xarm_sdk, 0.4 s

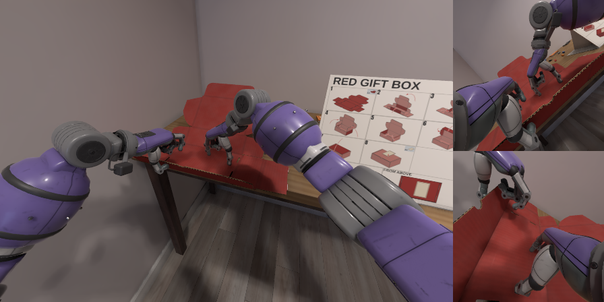R 658 80 20, 0 -2 -100, 51 86 -2, 49, tips 15 3 124, 14 91 125, 6 44 74, -10 40 66. L 587 197 55, 35 -18 -92, -81 42 -40, 31, tips 15 -14 108, 16 -78 108, 6 -44 74, -10 -40 66. Base. Head 6 34. Camera 212 9 350, 82 8 -56, 10 -100 0
right.set_servo_cartesian([657.6, 79.8, 19.5, -179.0, 0.4, 149.2])
right.set_gripper_position(438)
right.move_thumb(15.4, 2.9, 124.5)
right.move_index(13.6, 91.2, 125.0)
right.move_middle(6.1, 43.5, 74.2)
right.move_ring(-9.7, 40.1, 65.9)
left.set_servo_cartesian([586.8, 196.8, 55.4, -156.5, 0.0, -117.3])
left.set_gripper_position(279)
left.move_thumb(15.3, -14.4, 107.6)
left.move_index(15.9, -78.3, 107.6)
left.move_middle(6.1, -43.5, 74.1)
left.move_ring(-9.8, -40.3, 66.3)
base.move(0.0, 0.0, 0.0)
head.move(5.6, 34.4)

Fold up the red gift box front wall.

right.set_servo_cartesian([656.9, 78.4, 9.0, -177.6, 0.2, 149.3])
right.set_gripper_position(371)
right.move_thumb(15.2, 7.1, 124.9)
right.move_index(15.6, 86.4, 125.7)
right.move_middle(6.1, 43.6, 69.4)
right.move_ring(-9.7, 40.1, 61.2)
left.set_servo_cartesian([628.2, 187.0, 55.3, -170.0, 0.2, -117.4])
left.set_gripper_position(244)
left.move_thumb(15.4, -17.4, 105.6)
left.move_index(16.0, -77.6, 106.9)
left.move_middle(6.1, -43.3, 74.9)
left.move_ring(-9.7, -40.2, 66.5)
base.move(0.2, 0.0, 0.0)
